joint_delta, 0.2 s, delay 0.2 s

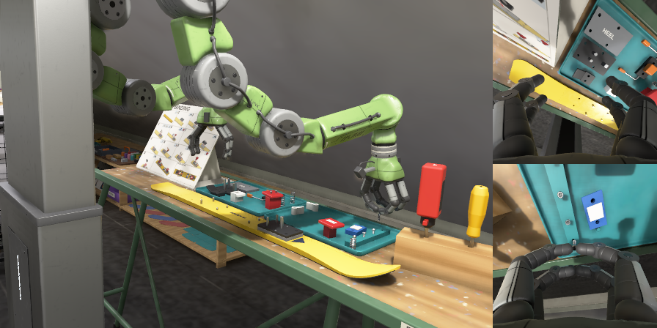R joints 13 15 28 60 141 116 49, 598 -314 923, 14 -3 -99, 19 98 0, 3, tips 18 -10 131, 18 10 131, -18 7 130, -18 -8 130. L joints 8 -24 80 54 125 141 -123, 469 250 996, 0 0 -100, 49 -87 0, 94, tips 18 55 147, 18 -55 147, -18 -55 147, -18 55 147. Torso joints 813. Base. Camera -366 -865 1249, 65 73 -20, 75 -66 4

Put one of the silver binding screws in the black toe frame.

R460273598710375644677497t500501499i500498499m500500500r500500500 L500501499499500500500501t500500500i500499500m500499500r500500500 B500500500
